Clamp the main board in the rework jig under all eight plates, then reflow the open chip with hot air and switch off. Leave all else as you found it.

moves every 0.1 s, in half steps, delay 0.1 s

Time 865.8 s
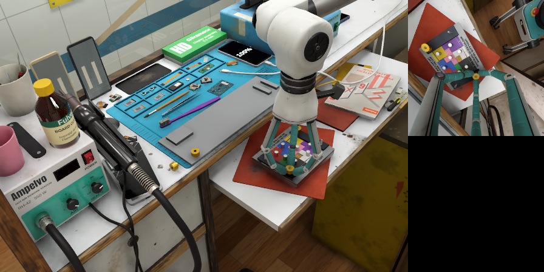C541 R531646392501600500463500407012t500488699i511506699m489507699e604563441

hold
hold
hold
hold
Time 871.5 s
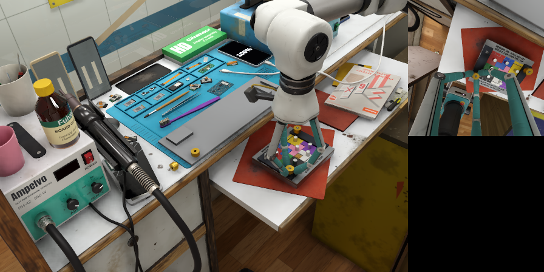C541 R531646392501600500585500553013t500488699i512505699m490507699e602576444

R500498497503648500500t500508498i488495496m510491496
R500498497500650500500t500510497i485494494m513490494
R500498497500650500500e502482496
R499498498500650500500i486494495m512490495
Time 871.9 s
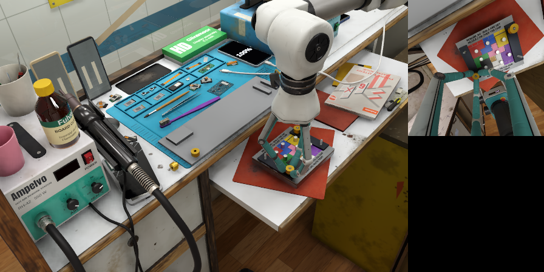C541 R531646392500600500596500471013t500487699i512505699m490507699e603573444

R499496498502648499500i486495495
R499498498502648499500t500508498i488496496m510491496
R499498498500624500500t500506498i490498497m508492496e505482497
R500498497500578500500
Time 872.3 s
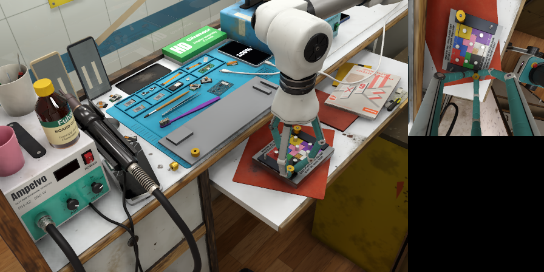C541 R531646392501600500541500409012t500488699i512505699m489507699e603569443

R500498497500536500500i490498497m507492497
hold
hold
Rt500508498i488496496m509490496
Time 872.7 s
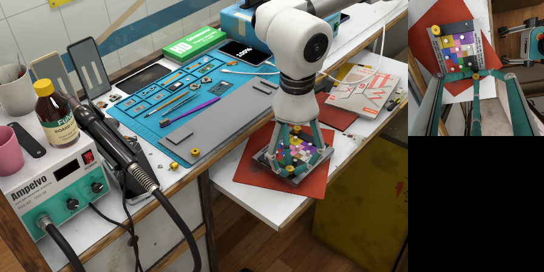C541 R531646392501600500508500400013t500487699i512506699m490507699e604567442

Rt500506499i490497497m507492497
Rt500502499i497499499m502497499
Rt500499500i501500500m499500500
Rt500499500i501501500m499501500
Rt500498500i501501500m498501500
Rt500497500i502502500m498501500
Rm498501500
Ri502502500m498501500
R500496497501496502500t500499500m498500500
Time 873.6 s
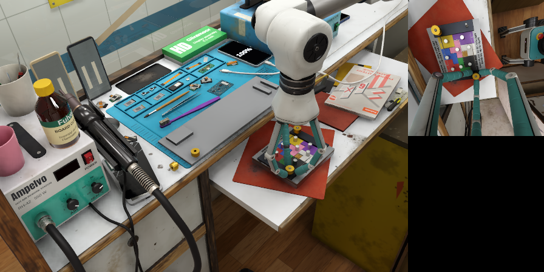C541 R531646392501600500507500400021t500483699i515508699m486510699e604567442

R500496497501480502500
R499494498500456500500i500501500
R499496498500430500500m499500500
R499496498500410500500
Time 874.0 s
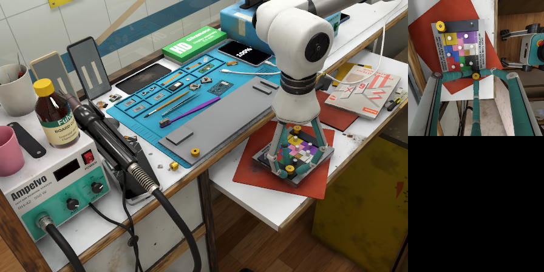C541 R531646392500600500522500402023t500482699i516509699m485509700e604567442

R500500497500400500500
R502502496500400500500
R500502497500428500500
R500500497500460500500
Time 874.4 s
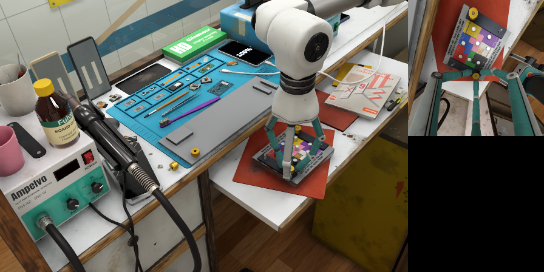C541 R531646392500600500570500428024t500482699i516509699m484510700e603571443

hold
hold
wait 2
R499498498500502500500t500504500i496498500m504497500
R498498497501508502500
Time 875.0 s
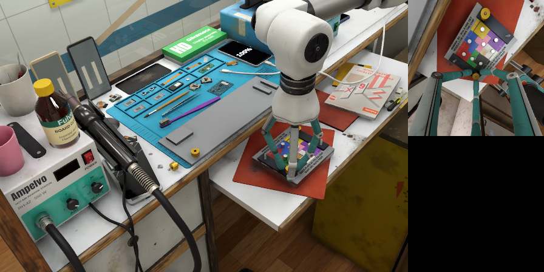C541 R531646392500600500577500437024t500482699i516509699m484510700e603572443

R498498497501518502500t500504500i496497500m504497500e502494499
R499498496501532502500t500504500i500499500m505497500
R500498497500558500500t500504500
R499498498500582500500t500503499i494497498m505497498
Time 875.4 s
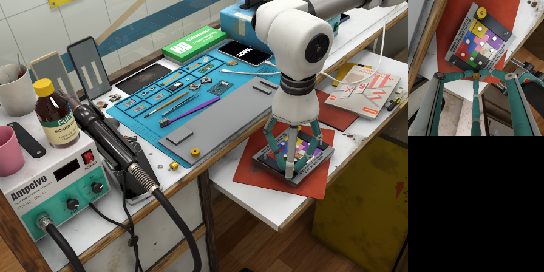C541 R531646392499600500572500430015t500487699i514507700m488507700e603571443

R499498498500598500500t500510496i484492494m513492494
R499498498500606500500t500514494i479489491m517489491e502484496
R500498500500608500500i479491492m515489493
R502496499500604500500i477492491
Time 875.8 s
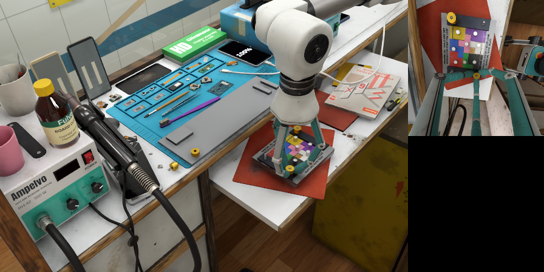C541 R530646392499600500529500404012t500488699i514505699m492506699e603569443

R502496499500574500500t500515494i474493490m515486492
R500496497500538500500i474495490m516483491
R499496496500492500500i474497491m515481491
R499496496500462500500t500516494i472496490m517479490
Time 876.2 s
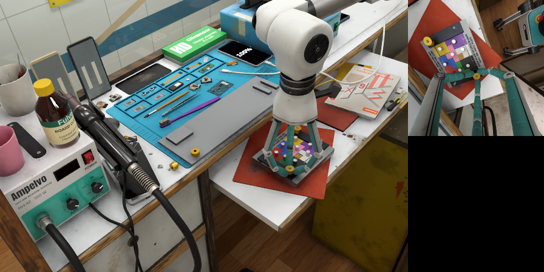C541 R531646392500600500483500402011t500489698i513502699m493509699e604566442

R500496497500462500500t500518493i469496488m519477488
R500496497500476500500
hold
Ri471495489
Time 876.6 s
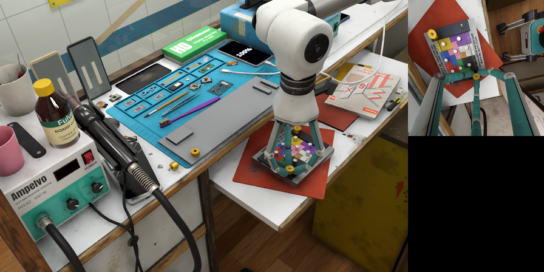C541 R531646392500600500500500400011t500489698i512504699m490507699e604567442

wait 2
Rt500509497i485497495m511489495
Rt500499500i500499500m501500500
Ri501501500m499500500
Rt500499500i501501500m498500500
Rt500499500i500502500m498500500
Rt500498500i501502500m498501500
hold
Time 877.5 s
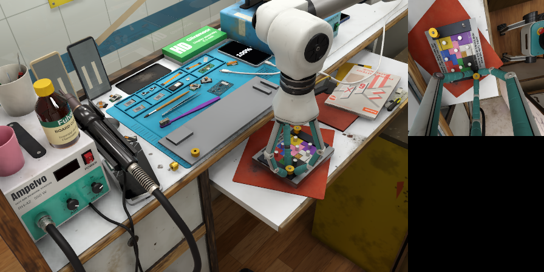C541 R531646392500600500501500400018t500485699i515505700m488508700e604567442

Rm499501500
Ri501501500m498501500
Rt500498501i501502500
R500498497500488500500m498500500
R500496497500468500500i500502500
R503496498500440500500t500499500
R502496499502414499500e501512504
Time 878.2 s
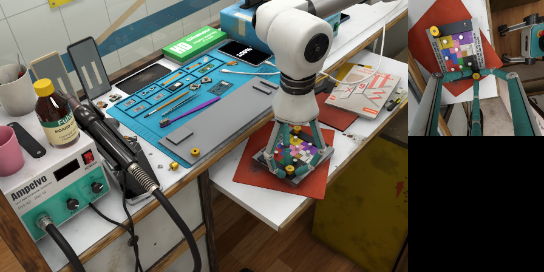C541 R531646392500600500507500400023t500483700i516508700m485509700e604568442

R500498497502394499500
R500500497502386499500
R500500497500402500500
R500500497500438500500
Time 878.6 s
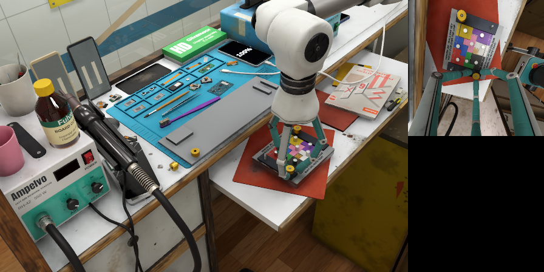C541 R531646392500600500558500419024t500482699i516509700m484509700e603570443

hold
hold
hold
hold
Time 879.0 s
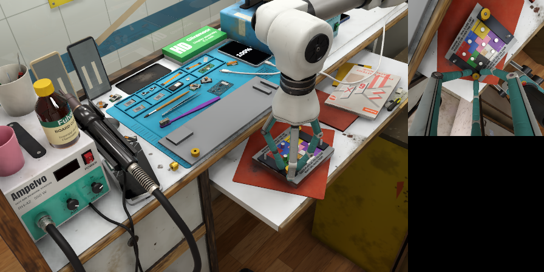C541 R531646392500600500578500437024t500482699i516509700m484509700e603572443

R500498497500502500500t500503500i497499500m503498500
R498498497500508500500t500505500i495498500m505497500
R498498497500518500500t500505500i495497500m505497500
R498498497500532500500t500505500i495497500m505497500
R498498497500558500500t500501500i497498499m502498499
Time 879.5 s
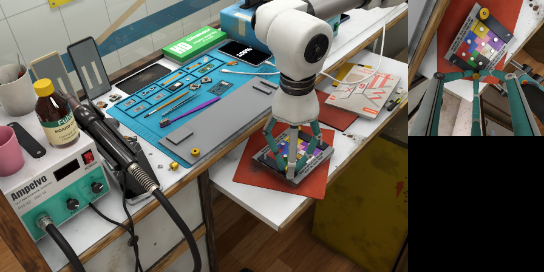C541 R531646392500600500575500434016t500486700i513508700m488507700e603571443

R498498497500582500500t500508497i487493495m511493495e503486498
R499498498501598502500t500516493i477489489m520487490
R499498498501606502500t500520491i469488486m524483487
R499498498500608500500t500516493i474491489m518483490
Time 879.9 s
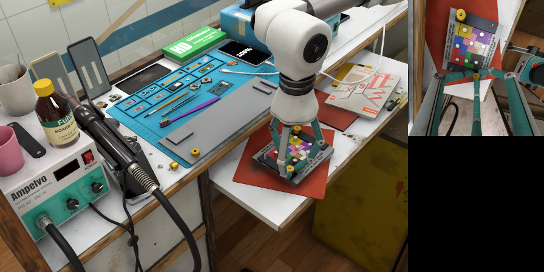C541 R530646392500600500543500410012t500488699i513505700m492509699e603569443

R500496500500604500500t500513495i478496492m510483493
R502496499500574500500t500515495i474497491m510479493
R502496496500538500500t500517494i469497489m514480491
R500496497500492500500t500514495i473500491m515481492
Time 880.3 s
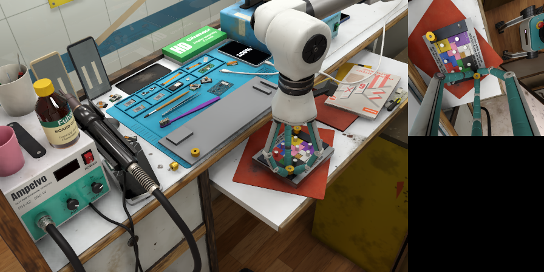C541 R530646392500600500488500401012t500489698i514501699m492508699e603567442

R499498496500464500500t500516494i471500489m518479489
R499496496500462500500t500518493i469499488m521477487
Ri469499488m521477487
hold
